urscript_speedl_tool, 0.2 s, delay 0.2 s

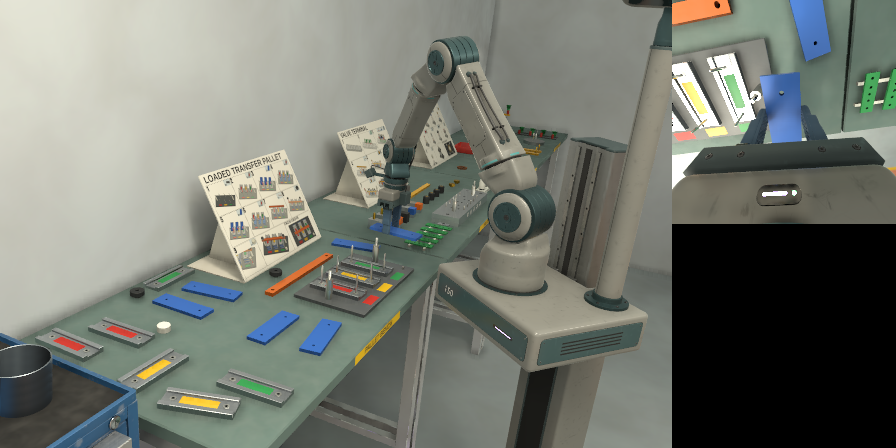R 196 580 1662, 0 100 0, 53 0 85, 47. Base. Camera 691, 2 33 94, 100 -7 0

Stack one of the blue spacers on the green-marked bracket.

speedl(in_tool([0.064, -0.177, 0.005, -0.02, 0.00, -0.18]), a=5)
rq_move(169)
set_base([0.000, 0.000, 0.00])
